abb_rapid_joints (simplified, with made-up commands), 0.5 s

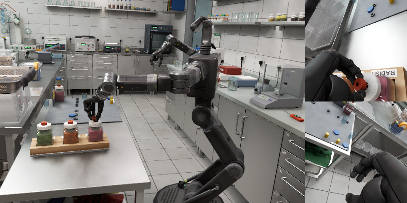R joints 81 80 -51 119 -93 83 -155, 397 -336 304, 0 0 -100, 97 25 0, 30, tips 15 25 125, 24 69 126, 6 69 125, -10 40 66, -21 39 60. L joints 76 90 -78 73 118 -57 -52, 422 608 154, 8 4 -100, -91 42 -5, 16, tips 15 -29 124, 24 -61 126, 6 -59 125, -10 -43 56, -22 -42 51. Torso joints 339. Base. Camera -187 1714 585, 27 -93 -26, -95 -29 5
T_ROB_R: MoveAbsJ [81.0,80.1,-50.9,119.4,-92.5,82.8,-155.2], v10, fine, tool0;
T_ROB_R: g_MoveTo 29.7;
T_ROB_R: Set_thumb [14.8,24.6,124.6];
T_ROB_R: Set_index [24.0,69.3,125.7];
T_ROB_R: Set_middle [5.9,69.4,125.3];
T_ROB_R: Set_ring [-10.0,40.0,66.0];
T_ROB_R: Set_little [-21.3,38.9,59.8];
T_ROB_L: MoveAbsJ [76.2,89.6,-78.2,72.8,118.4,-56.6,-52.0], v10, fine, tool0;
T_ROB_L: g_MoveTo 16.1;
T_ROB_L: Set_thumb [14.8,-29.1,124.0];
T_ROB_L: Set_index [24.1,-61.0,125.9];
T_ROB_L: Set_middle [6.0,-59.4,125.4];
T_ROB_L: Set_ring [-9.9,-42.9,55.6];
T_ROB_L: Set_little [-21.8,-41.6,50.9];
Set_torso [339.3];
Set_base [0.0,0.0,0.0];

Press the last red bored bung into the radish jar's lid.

T_ROB_R: g_MoveTo 30.1;
T_ROB_R: Set_thumb [15.0,24.3,125.0];
T_ROB_R: Set_index [24.0,69.4,125.7];
T_ROB_R: Set_middle [5.8,69.5,125.4];
T_ROB_R: Set_ring [-10.3,40.8,65.3];
T_ROB_R: Set_little [-21.0,38.9,59.9];
T_ROB_L: MoveAbsJ [76.0,86.4,-77.7,65.5,122.7,-62.0,-54.4], v60, fine, tool0;
T_ROB_L: g_MoveTo 1.2;
T_ROB_L: Set_thumb [17.2,-38.1,121.9];
T_ROB_L: Set_index [22.5,-52.9,123.4];
T_ROB_L: Set_middle [6.0,-58.0,125.0];
T_ROB_L: Set_ring [-10.0,-43.1,55.3];
T_ROB_L: Set_little [-21.4,-41.6,51.0];
Set_base [0.2,-0.1,0.0];
